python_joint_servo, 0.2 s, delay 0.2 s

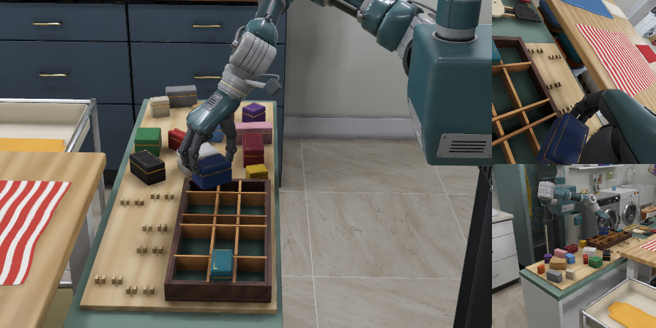R joints 113 36 -115 119 68 -50 60, 496 6 942, -1 -1 -100, 84 54 -1, 62, tips 15 9 124, 23 86 125, 6 86 125, -10 42 56, -22 41 51. Torso joints 631. Base. Camera 411 1326 1647, 1 -88 -47, -100 -2 1
arm.servo_j([1.966, 0.636, -2.000, 2.075, 1.192, -0.865, 1.056])
arm.gripper.move(0.062)
arm.move_thumb(0.015, 0.009, 0.124)
arm.move_index(0.023, 0.086, 0.125)
arm.move_middle(0.006, 0.086, 0.125)
arm.move_ring(-0.010, 0.042, 0.056)
arm.move_little(-0.022, 0.041, 0.051)
torso.move(0.631)
base.move(0.000, 0.000, 0.000)

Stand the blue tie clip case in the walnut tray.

arm.servo_j([1.918, 0.405, -1.925, 1.958, 1.420, -0.693, 0.620])
arm.gripper.move(0.048)
arm.move_thumb(0.015, 0.024, 0.123)
arm.move_index(0.023, 0.078, 0.125)
arm.move_middle(0.006, 0.078, 0.124)
arm.move_ring(-0.011, 0.042, 0.056)
arm.move_little(-0.021, 0.040, 0.052)
torso.move(0.629)
